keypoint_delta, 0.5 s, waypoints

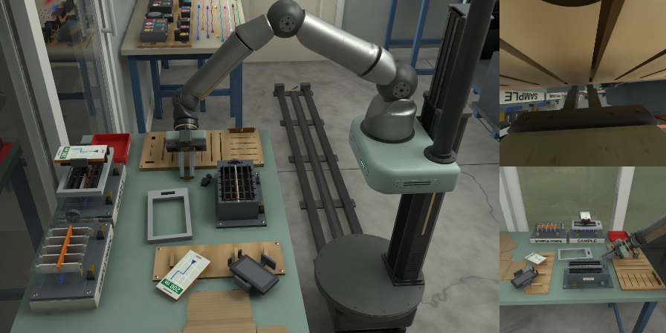R -164 809 1091, 6 57 -82, 100 0 8, 16. Base. Camera 1674, 1 58 81, 100 -1 0

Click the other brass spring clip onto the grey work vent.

R503494500514500501482500499 B500500500
